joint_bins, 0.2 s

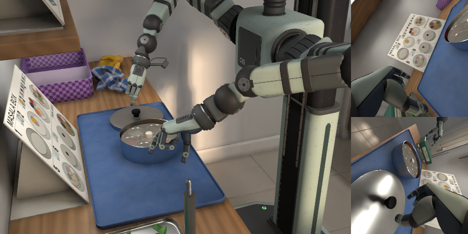R joints 145 56 16 127 15 1 -108, 449 -230 87, 31 -13 -94, 37 93 -1, 29, tips 13 11 104, 13 68 105, 5 37 63, -8 34 56. L joints 150 71 24 137 29 30 -67, 469 251 142, 34 3 -94, -88 35 -31, 47, tips 13 2 104, 13 -80 105, 6 -37 62, -8 -34 56. Torso joints 642. Base. Camera 690 1056 655, -26 -86 -44, -95 31 -4

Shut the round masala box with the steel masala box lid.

115 128 128 130 120 138 123 92 128 128 128 128 128 128 128 128 128 128 128 128 128 129 128 128 128 128 127 150 128 128 128 128 128 128 128 128 128 128 128 128 128 128 128 128
